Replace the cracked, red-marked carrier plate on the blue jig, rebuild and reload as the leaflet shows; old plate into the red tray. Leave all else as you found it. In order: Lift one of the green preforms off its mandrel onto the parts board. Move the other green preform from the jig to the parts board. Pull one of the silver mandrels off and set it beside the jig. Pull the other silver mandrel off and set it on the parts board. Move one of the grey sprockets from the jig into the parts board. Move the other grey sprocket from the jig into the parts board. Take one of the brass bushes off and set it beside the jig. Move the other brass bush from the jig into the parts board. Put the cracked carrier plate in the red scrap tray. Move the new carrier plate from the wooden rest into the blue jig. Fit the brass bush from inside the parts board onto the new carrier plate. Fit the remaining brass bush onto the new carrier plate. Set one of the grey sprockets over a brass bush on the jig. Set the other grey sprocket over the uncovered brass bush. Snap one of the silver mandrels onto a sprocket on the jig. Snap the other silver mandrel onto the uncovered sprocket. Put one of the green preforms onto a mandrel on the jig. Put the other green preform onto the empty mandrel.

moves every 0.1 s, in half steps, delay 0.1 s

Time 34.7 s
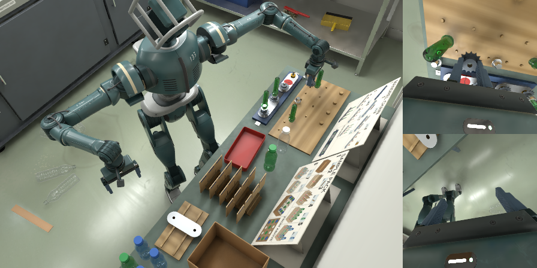C553 R405790412500600500416500445110e342748453 L615816560500600500441500419029e561747611

L547542427
L540554438e537512419
L527556460
L515548479
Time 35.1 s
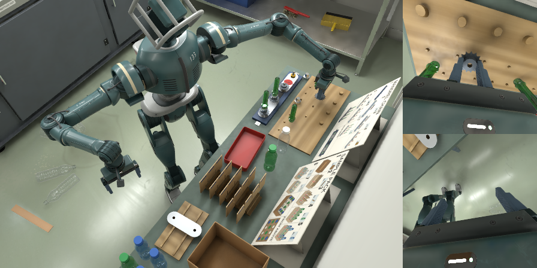C553 R405790412500600500416500445110e342748453 L624824544499600500441500419029e570750593

L502538496
L500524500
L500512500
L500504500
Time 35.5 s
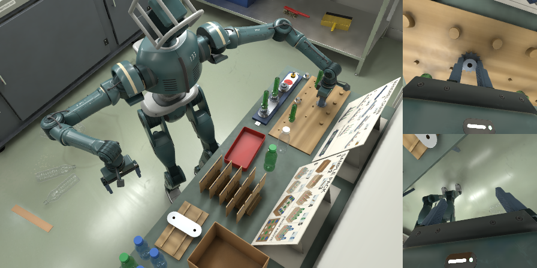C553 R405790412500600500416500445110e342748453 L626832542500600500441500419029e572752587

hold
hold
L500504500500500500515
hold
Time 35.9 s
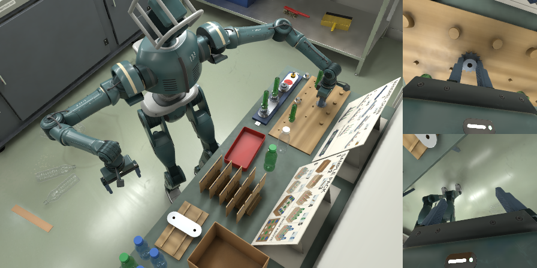C553 R404790412500600500416500445110e342748453 L626832542500600500441500419032e572752587

hold
hold
L500492500
L500472500
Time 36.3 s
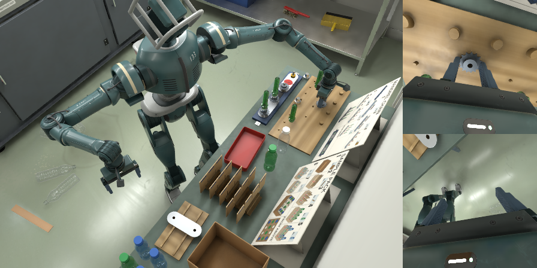C553 R404790412500600500416500445110e342748453 L626832542500600500441500419044e572752587

L491448505
L475436513
L455438525
L434448538
